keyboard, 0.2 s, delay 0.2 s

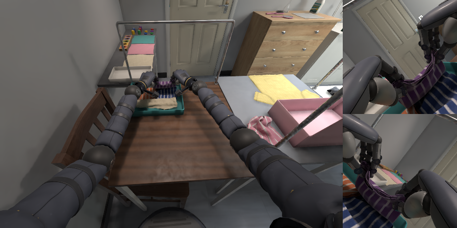R 9 466 685, -37 74 56, -40 -67 62, 0, tips 14 38 125, 21 52 126, 3 51 126, -13 47 122, -27 49 109. L -92 466 672, 23 74 63, -25 67 -70, 0, tips 16 -41 123, 22 -54 126, 4 -54 125, -13 -48 122, -27 -51 110. Base. Head -4 48. Camera 1347, 0 74 67, 100 0 0

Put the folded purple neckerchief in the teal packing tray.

R> d1 f7 s8 k1 L> d1 f7 s8 k1
